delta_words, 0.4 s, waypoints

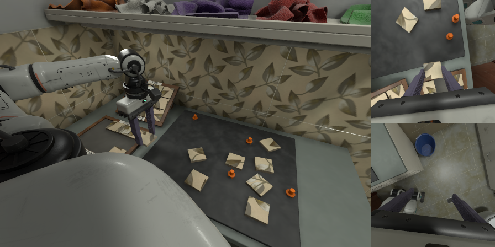R 477 256 -170, 0 100 0, 56 0 -83, 128. L -143 403 445, 0 100 0, -52 0 -85, 55. Base. Head 56 38. Camera 476, 0 62 79, 100 0 0

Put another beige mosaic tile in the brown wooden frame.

R right 0 L left 57 away 6 ccw 25 close 8 B500500500
